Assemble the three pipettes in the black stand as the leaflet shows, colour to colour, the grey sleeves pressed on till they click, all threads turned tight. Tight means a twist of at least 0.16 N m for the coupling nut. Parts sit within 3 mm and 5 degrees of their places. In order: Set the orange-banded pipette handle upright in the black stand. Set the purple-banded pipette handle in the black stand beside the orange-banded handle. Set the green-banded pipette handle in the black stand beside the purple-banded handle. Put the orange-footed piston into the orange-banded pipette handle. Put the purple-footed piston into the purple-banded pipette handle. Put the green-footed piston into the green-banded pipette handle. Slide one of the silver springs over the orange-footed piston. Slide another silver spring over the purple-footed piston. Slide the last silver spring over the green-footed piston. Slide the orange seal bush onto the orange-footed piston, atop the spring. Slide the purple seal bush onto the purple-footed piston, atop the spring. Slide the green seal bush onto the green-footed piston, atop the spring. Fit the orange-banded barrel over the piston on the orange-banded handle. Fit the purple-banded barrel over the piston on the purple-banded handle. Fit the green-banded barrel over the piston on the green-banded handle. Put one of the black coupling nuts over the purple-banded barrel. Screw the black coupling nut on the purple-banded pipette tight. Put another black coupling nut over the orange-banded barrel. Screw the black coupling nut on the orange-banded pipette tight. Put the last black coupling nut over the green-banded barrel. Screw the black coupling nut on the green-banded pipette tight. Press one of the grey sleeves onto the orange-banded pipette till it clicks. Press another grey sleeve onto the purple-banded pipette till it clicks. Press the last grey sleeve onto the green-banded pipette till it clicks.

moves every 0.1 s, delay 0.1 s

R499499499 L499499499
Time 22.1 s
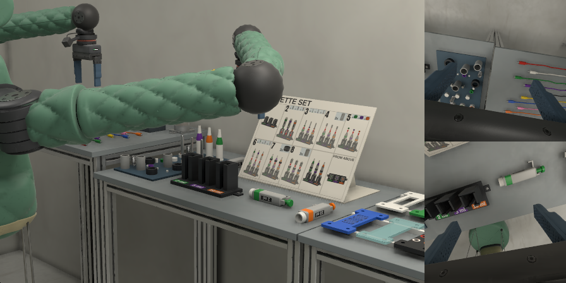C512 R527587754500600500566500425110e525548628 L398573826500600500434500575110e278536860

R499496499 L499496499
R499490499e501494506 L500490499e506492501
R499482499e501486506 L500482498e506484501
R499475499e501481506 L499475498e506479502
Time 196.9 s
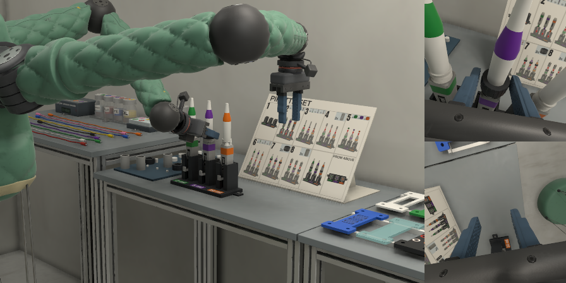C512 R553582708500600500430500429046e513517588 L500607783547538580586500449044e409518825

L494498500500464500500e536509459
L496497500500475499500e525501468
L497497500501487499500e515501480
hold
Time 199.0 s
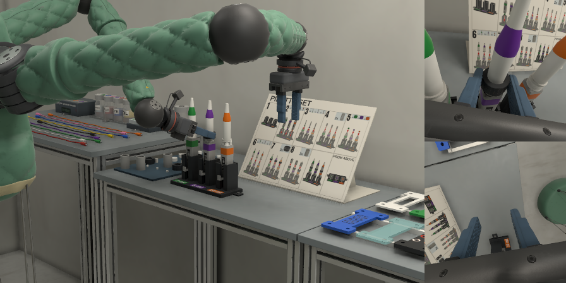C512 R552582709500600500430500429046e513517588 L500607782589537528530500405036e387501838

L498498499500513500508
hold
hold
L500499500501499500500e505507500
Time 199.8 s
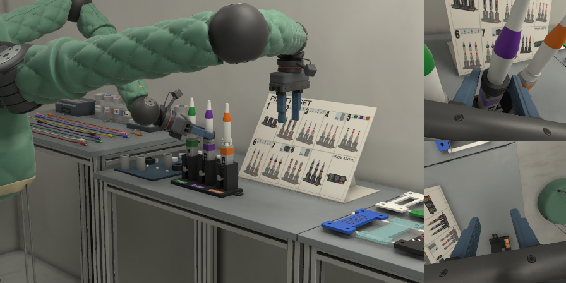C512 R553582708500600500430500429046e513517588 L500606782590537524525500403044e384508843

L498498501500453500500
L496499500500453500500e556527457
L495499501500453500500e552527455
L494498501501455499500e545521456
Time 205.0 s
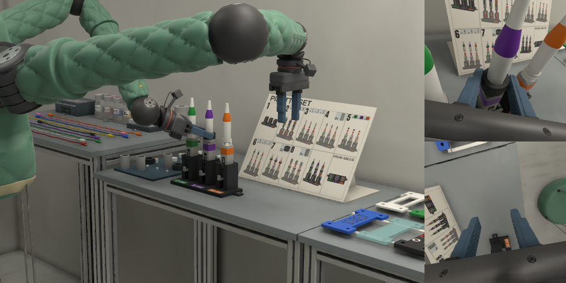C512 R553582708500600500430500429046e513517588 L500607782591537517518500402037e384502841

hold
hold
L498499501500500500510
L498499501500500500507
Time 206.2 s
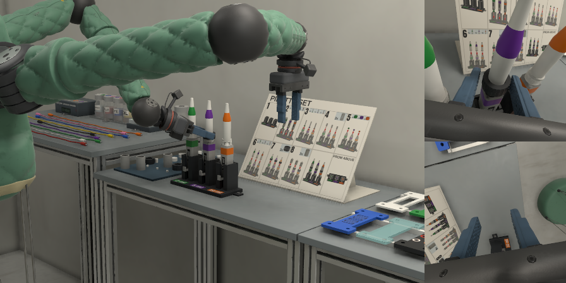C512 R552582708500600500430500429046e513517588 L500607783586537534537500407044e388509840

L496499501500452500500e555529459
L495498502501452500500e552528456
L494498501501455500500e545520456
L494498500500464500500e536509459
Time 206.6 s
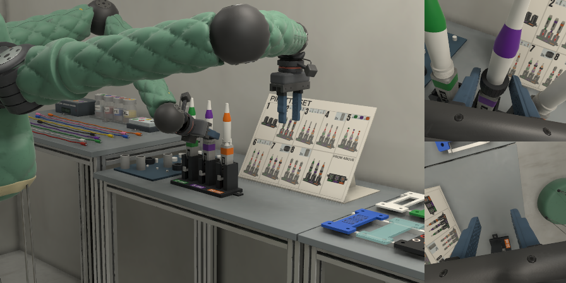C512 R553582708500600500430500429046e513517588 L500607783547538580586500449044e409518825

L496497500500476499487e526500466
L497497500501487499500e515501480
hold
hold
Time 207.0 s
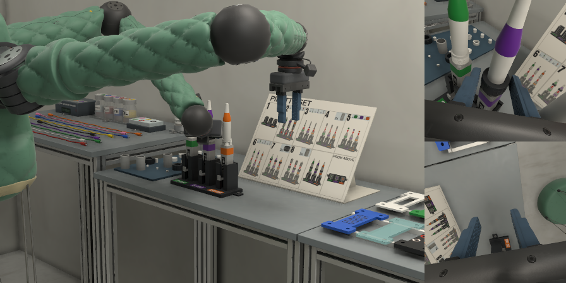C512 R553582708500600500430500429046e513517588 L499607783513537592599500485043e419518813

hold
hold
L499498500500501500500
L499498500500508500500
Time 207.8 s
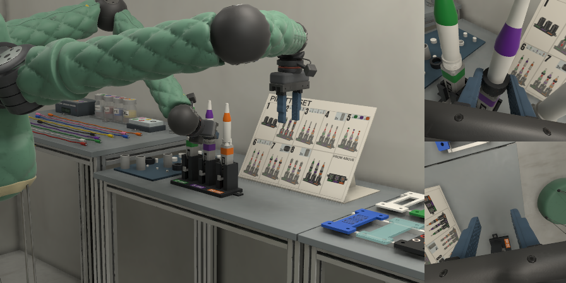C512 R553582708500600500430500429046e513517588 L500607783548537580586500449036e411509819

L501499499500546500500
L501499498500547501500
L500499497500546501500
L499499497500537501500e456506539
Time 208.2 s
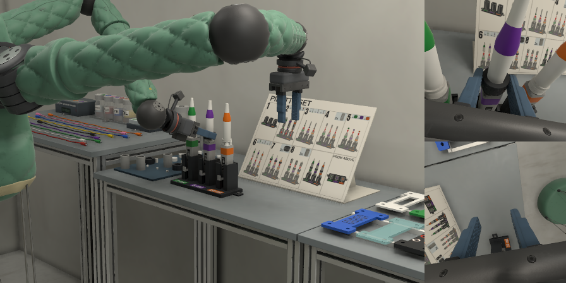C512 R553582709500600500430500429046e513517588 L501607782586537534537500407036e392500834

L498499498501525500510e466520534
L498499499500513500508
L498499500500505500500
hold
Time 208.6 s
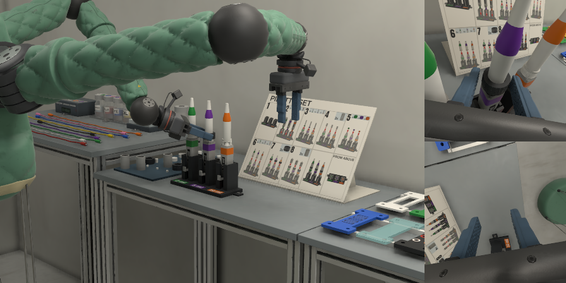C512 R553582708500600500430500429046e513517587 L500607782592537513514500401044e382504843

L499498500500499500500
L499498501500492500500e508515500
L499498502500483500500e516524498
L499500503500471500500
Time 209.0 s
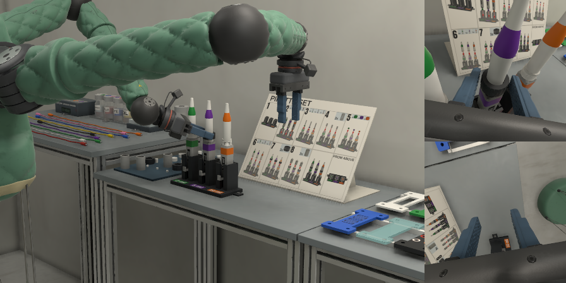C512 R553582708500600500430500429046e513517588 L500607782591537520522500402044e382506843

L498499503500460499500
L498499501500454499500
L496499500500452500500e556527457
L495499501500452500500e553525454
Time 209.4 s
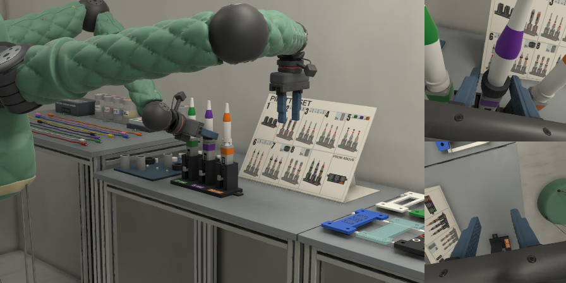C512 R553582708500600500430500429046e513517588 L500607783566537565570500429044e399515834

L494498501500454500500e546520455
L494497501500464500500e535510461
L495497500501475500487e526502467
L497497500501487500500e516501479
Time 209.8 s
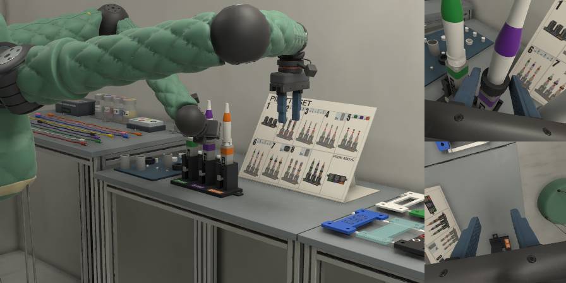C512 R553582709500600500430500429046e513517588 L499607784516537591598500482044e418520815

hold
hold
L498499500500501499500
L499499500500508499493e501490495
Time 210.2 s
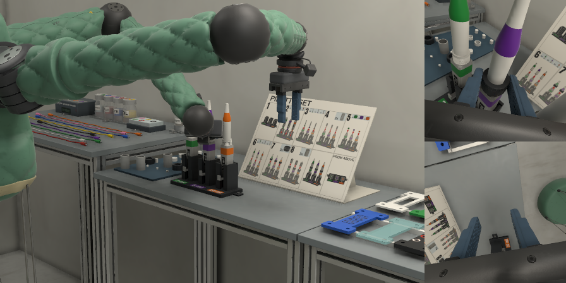C512 R553582708500600500430500429046e513517588 L499607783513537592599500486037e419519813

L500499500500517500504
L501499500500529500500e485476510
L501499500499539500500
L501499500499545500500e466471527
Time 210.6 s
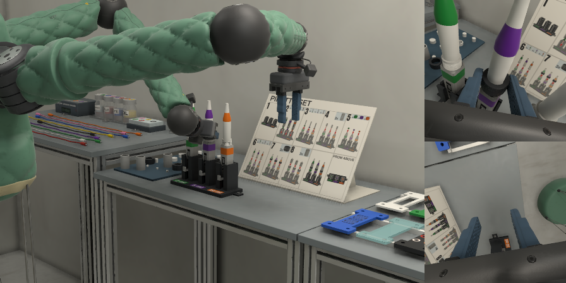C512 R553582708500600501430500429046e513517588 L500607783547537580586500449037e412508818

L501499499500547500500
L501499498500547500500
L500499497501545500500
L499499497501536501500e457507539
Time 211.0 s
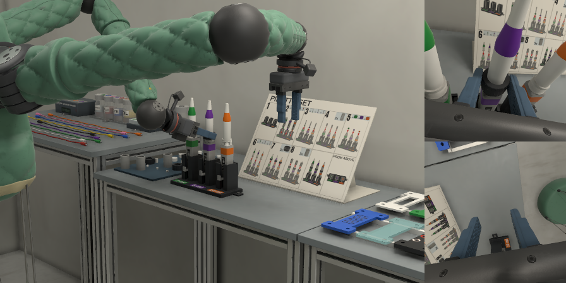C512 R552582709500600500430500429046e513517588 L500607782584537540544499410037e398500828

L498499498501525501510e466519534
L498499499500513500507
L498499500500505500500
L499498500
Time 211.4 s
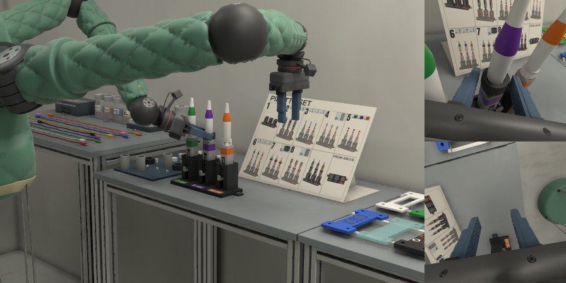C512 R553582709500600500430500429046e513517588 L500607782592537514515500401044e383503842

L500498500500499500500
L499498500500492500500e509514499
L499499502500483500500e517523497
L499499503500471500500
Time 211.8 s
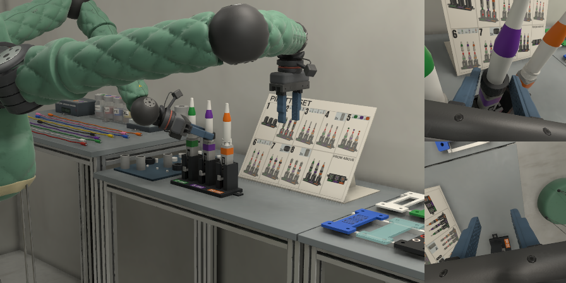C512 R553582708500600500430500429046e513517588 L500607782591537520521500402044e383504842

L498498503500460500500
L497498501500454500500
L496499501500452500500e556529457
L495499502501453500500e551527456
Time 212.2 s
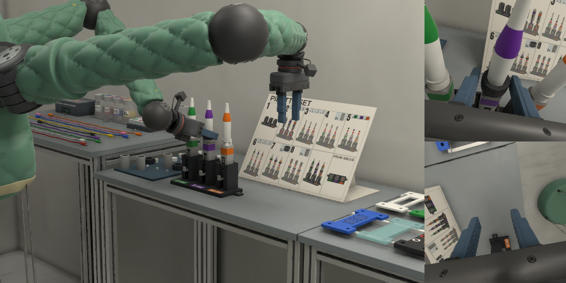C512 R553583708500600500430500429046e513517588 L500607783559538571577500436044e405515828

L494498501501455500500e546522455
L494498500501464500500e535511461
L496497500500475499500e525502468
L497497500500487499500e514500481
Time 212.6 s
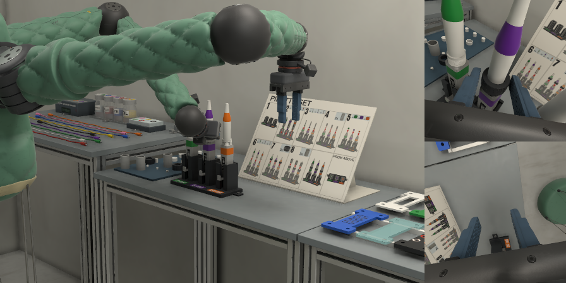C512 R553582709500600500430500429046e513517588 L499607783519537591598501479044e417519816

L498497500
hold
hold
L499499500500500500487
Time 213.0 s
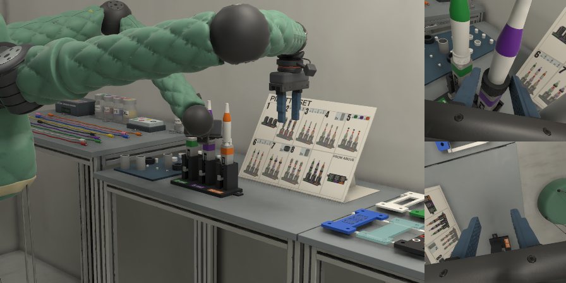C512 R552582708500600500430500429046e513517588 L499607783513537592599500486044e420518812

hold
hold
hold
L498498500500501500500
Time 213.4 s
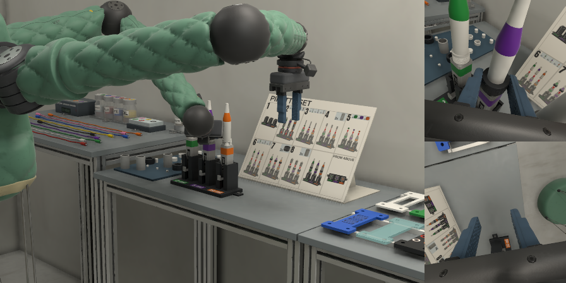C512 R553582708500600500430500429046e513517588 L499607783513537592599500486037e420518812

L499498500500507500494
L500498500500516499500
L501498501500529499500
L501498501500540499500e474471520
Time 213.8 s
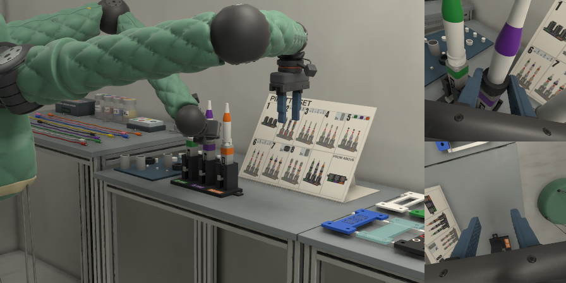C512 R553582708500600500430500429046e513517588 L499607783528537589595500470037e418515814

L501498500500546500500
L501498498501547500500
L501499498501547500500
L500499497500546500500
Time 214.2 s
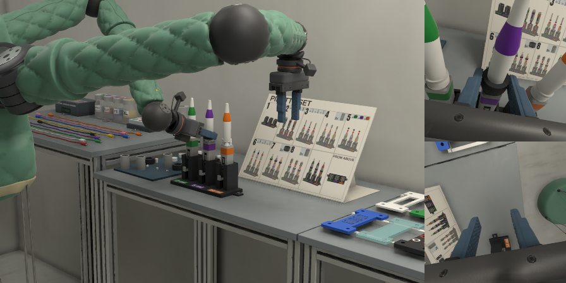C512 R552582708500600500430500429046e513517588 L500607783576537554558500419037e403502825

L499499498500537501500e456506539
L498499499501525501510e466518534
L498499499501512500508
hold
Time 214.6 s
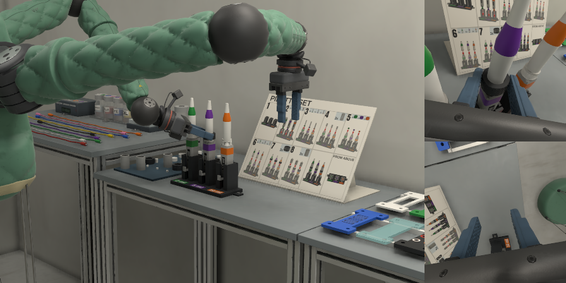C512 R553582709500600500430500429046e513517588 L500607782591537515516500401047e384502841

L499498499500501500500
L499498500500499500500
L499498501500493500500e507514500
L499499502500484500500e516523497
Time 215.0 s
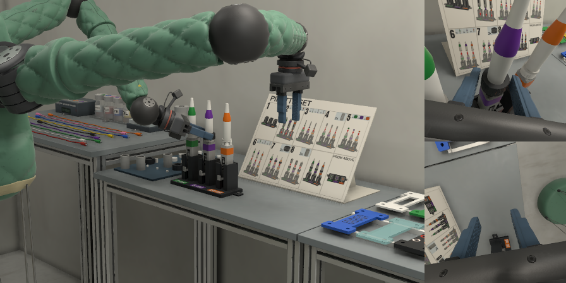C512 R553582708500600501430500429046e513517588 L500607782591537517518501402045e383505842

L499499503499470500500
L498499502500460499500
L497499501501454499500
L496499501500453500500e554529459
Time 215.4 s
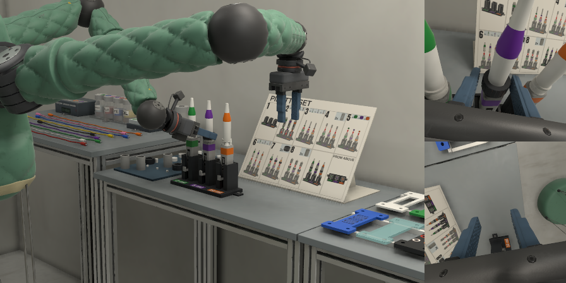C512 R553582709500600500430500429046e513517588 L500607783575537554558500419045e394511836

L495498501500453500500e550526457
L494497501500455500500e545521456
L494498500500464500500e536511460
L496498500501475500486e526502467
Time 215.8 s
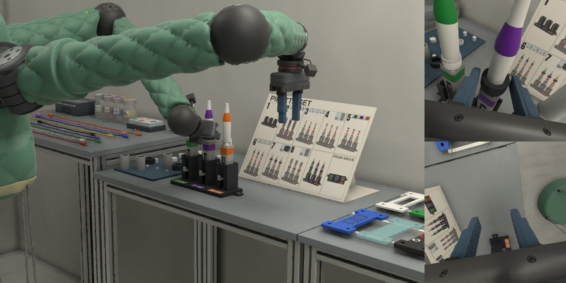C512 R553582709500600500430500429046e513517588 L499607783523538590597500475045e417520817

L497498500501488499500e515501480
hold
L498497501500499500500
L499498501500501500500
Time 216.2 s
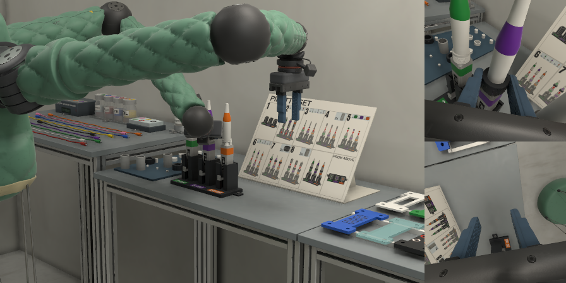C512 R553582708500600500430500429046e513517588 L499607783513537592599500486037e419519813

L500498500500508500500
L500498500500516500500
L501498500500529500500
L501498500500540499500e474472521
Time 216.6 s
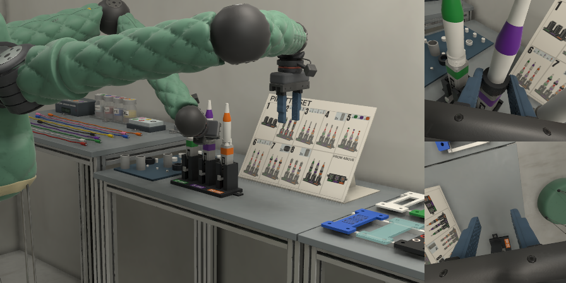C512 R553582708500600500430500429046e513517588 L499607783534537587593501464037e415513816

L501498500500546499500
L501498499500547500500
L501498498500548500500
L500499497500545501500
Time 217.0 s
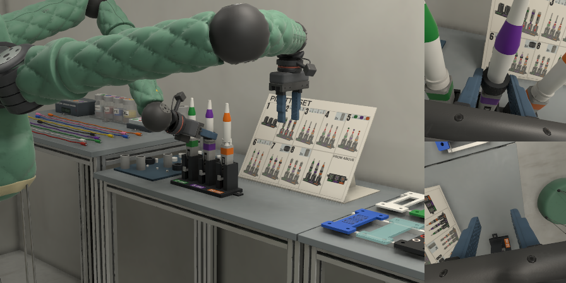C512 R552582708500600500430500429046e513517588 L500607783576537554558500418037e403503826

L499499497500536501500e458505536
L498499498500524500510e467518532
L498499499501513500508e481519521
hold
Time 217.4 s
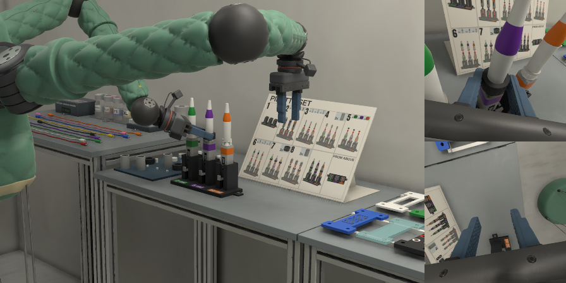C512 R553582708500600500430500429046e513517588 L500607782592537515516500401038e384503841

L499498499500501500500
L499498500500499500500
L499498501500492500500e508514500
L499498502500484499500e516522497
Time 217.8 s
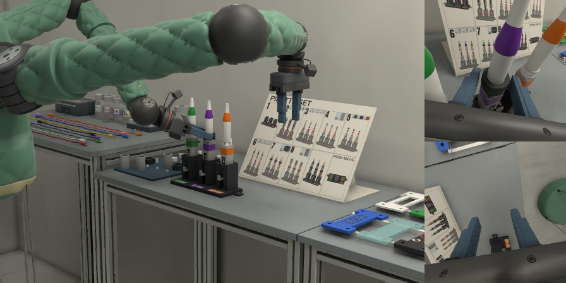C512 R553582708500600501430500429046e513517588 L500607782591538515516501401045e382505843

L499499503499471499500
L498499503500460500500
L497499501500454500500
L496499500500452500500e556529458
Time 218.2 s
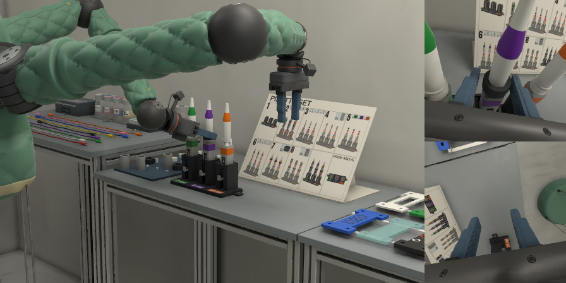C512 R553582709500600500430500429046e513517588 L500607783576538554558500418045e393512837

L495499501500452500500e551528457
L494498501501455500500e545522457
L494498501501465500500e535510461
L496497500500475500487e526501467
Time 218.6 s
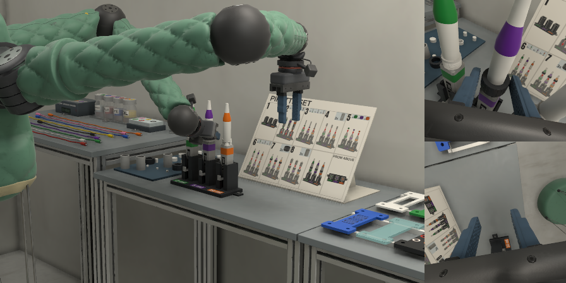C512 R553582708500600500430500429046e513517588 L499607783528537589595500470045e413521821

L497497499500487499500e515500480
hold
hold
L499499500500501500500
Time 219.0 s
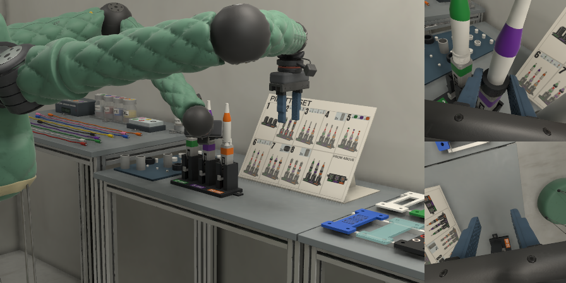C512 R553582708500600500430500429046e513517588 L499607783513537592599500486037e419520813

L499499500500508500493e501490495
L500499500500517500504
L501499500500529500500e485475510
L501499500500540500500
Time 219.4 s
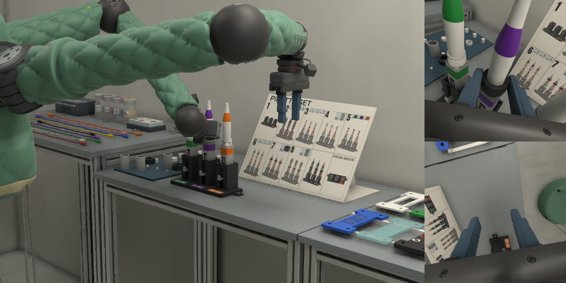C512 R553582708500600500430500429046e513517588 L499607783528537589595500470037e418514813

L501499500500546500500
L501499499500547500500e460476533
L501499498500548501500
L500499497500546501500
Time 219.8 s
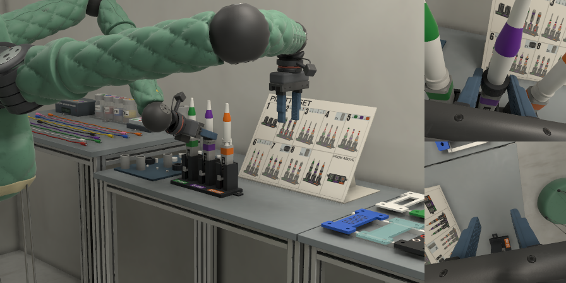C512 R552582709500600500430500429046e513517588 L500607783580537548551500414037e399500828

L498499497500536501500e457507539
L498499498501524500500e467519534
L498499499501513500500
hold
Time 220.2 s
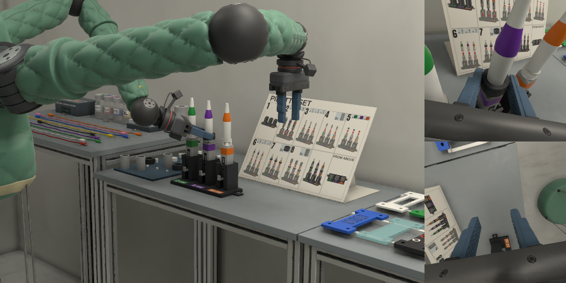C512 R553582708500600500430500429046e513517588 L500607782592537514515500401037e383503842

hold
L499499500500500501510
L498499501500500501507
L498499501
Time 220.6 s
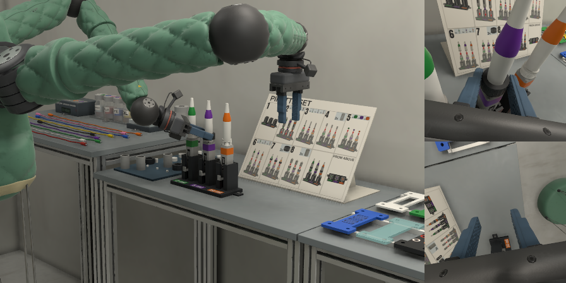C512 R553582708500600500430500429046e513517588 L500607782592537514515500401043e383503842

L498499501500500500500
L499498500500499500500e504508500
L499498500500493500500e508515500
L499498501500484500500e517522496
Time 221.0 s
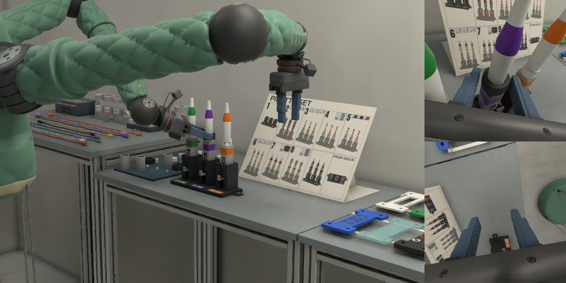C512 R552582709500600500430500429046e513517588 L500607782591538517519500402044e383505842

L499498502500471499500
L498499503500460499500
L498499501500454500500
L496499501500453500500e555527457
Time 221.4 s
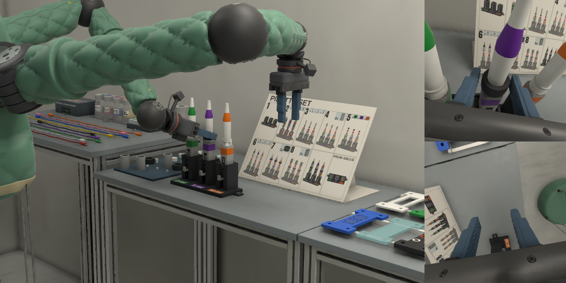C512 R553582708500600500430500429046e513517588 L500607783576537553557500418044e394510836

L495498502500451500500e552526455
L494497501501455500500e545521456
L494498500500465500500e535512461
L496498500500475499487e526501466
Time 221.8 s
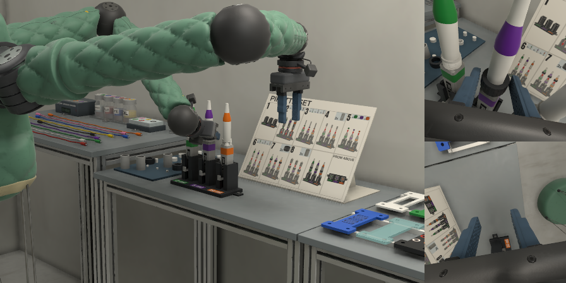C512 R553582708500600500430500429046e513517588 L499607783528538589595500470044e414519820

L497498501500487499500e515499479
L498497500
hold
hold
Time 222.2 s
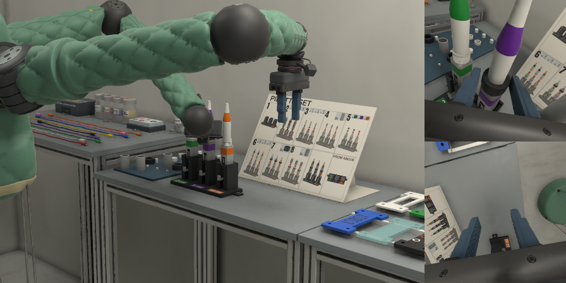C512 R552582708500600500430500429046e513517588 L499607783513537592599500486044e420517812

hold
hold
hold
L499499500500501500500
L499499500500508500494
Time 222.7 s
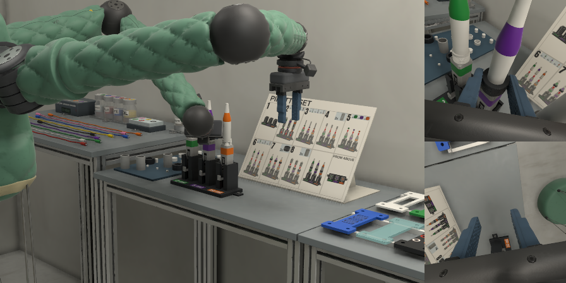C512 R553582708500600500430500429046e513517588 L499607783513537592599500486037e420517812

L499499500500516500500
L500499501500529500500
L501499501500540500500
L501499500500546500500
